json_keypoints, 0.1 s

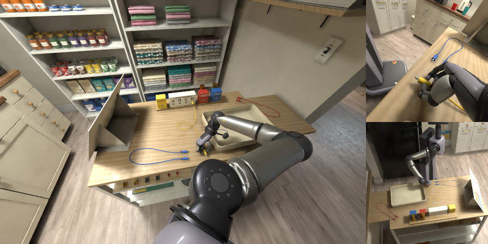R 151 -393 864, -39 22 -89, 72 68 -15, 3, tips 14 27 90, 15 49 91, 5 37 54, -8 35 48. Base. Head -58 49. Camera 90 -70 1469, 35 -56 -75, -85 -52 0
{"arm": {"points": [198.5, -419.2, 970.7, 142.9, -400.6, 865.4, 159.4, -385.1, 861.9], "thumb": [14.3, 27.3, 89.8], "index": [15.3, 49.0, 91.1], "middle": [5.4, 36.5, 54.2], "ring": [-8.2, 35.0, 48.3]}, "base": [0.0, 0.0, 0.000], "head": [-1.020, 0.852]}

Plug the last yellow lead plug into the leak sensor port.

{"arm": {"points": [206.4, -409.9, 1014.4, 153.9, -401.1, 906.4, 166.7, -386.0, 903.3], "thumb": [15.1, 31.0, 88.5], "index": [15.9, 45.3, 89.4], "middle": [5.4, 36.5, 54.3], "ring": [-8.2, 34.5, 48.8]}, "base": [0.1, -0.1, 0.000]}
